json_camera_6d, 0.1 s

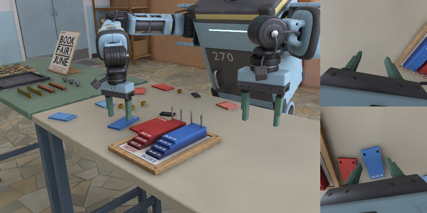R -142 30 1116, 4 94 35, -85 -15 51, 69. L 247 28 779, 4 94 33, -82 -16 55, 66. Base. Camera 434, -5 -94 -33
{"right": {"position": [-0.142, 0.030, 1.116], "rotation": [-0.529, 0.311, -0.790, -0.848, -0.155, 0.507], "gripper": 0.069}, "left": {"position": [0.247, 0.028, 0.779], "rotation": [-0.575, 0.293, -0.764, -0.817, -0.160, 0.553], "gripper": 0.066}, "base": [0.000, 0.000, 0.000]}

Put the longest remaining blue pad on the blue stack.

{"right": {"position": [-0.142, 0.033, 1.117], "rotation": [-0.525, 0.311, -0.792, -0.850, -0.155, 0.503], "gripper": 0.069}, "left": {"position": [0.247, 0.028, 0.779], "rotation": [-0.575, 0.293, -0.764, -0.817, -0.160, 0.554], "gripper": 0.066}, "base": [0.000, 0.000, 0.000]}
